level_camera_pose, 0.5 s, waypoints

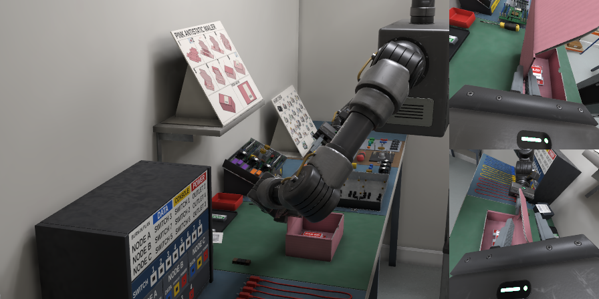R 283 549 1890, -56 37 -74, -76 -59 27, 44. L 186 683 1773, 32 47 83, 93 1 -36, 6. Base. Camera 814, 0 27 96, 100 1 0
R571637722444537426424441527044 L546671693532547583593501464006 B500500500

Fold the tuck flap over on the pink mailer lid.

R555639724477578442406498534050 L546671693531547583593500464000
